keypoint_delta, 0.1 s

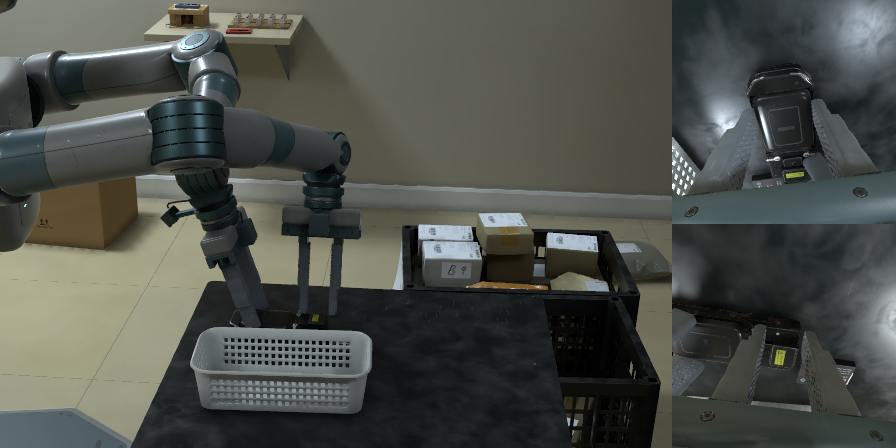R -24 805 1505, -4 94 -34, 99 0 -12, 37. L -128 807 1490, 31 95 -4, 13 0 99, 57. Camera 840, 0 40 92, 100 -1 0

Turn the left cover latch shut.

R503493499494500501502501500 L501506500499500490501500509
